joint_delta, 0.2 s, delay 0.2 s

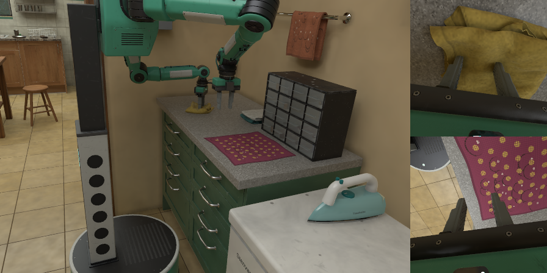R joints 91 51 -124 126 -111 63 -7, 414 -234 1100, -1 0 -100, 100 -7 0, 40. L joints 13 20 -13 86 25 -95 -27, 536 311 931, -2 -4 -100, -62 -79 5, 50. Torso joints 934. Base. Camera -186 -1394 1485, 38 85 -38, 92 -39 5

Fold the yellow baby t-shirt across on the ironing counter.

R500500500500501500500500 L478524459539517502417501 B500500500
